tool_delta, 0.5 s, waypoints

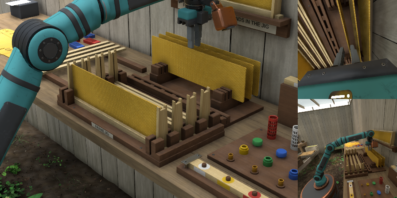R 139 537 1556, 0 100 0, 76 1 65, 20. Base. Camera 1550, -1 43 90, 100 2 0

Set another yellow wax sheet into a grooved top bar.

R500503551499500500500 B500500500
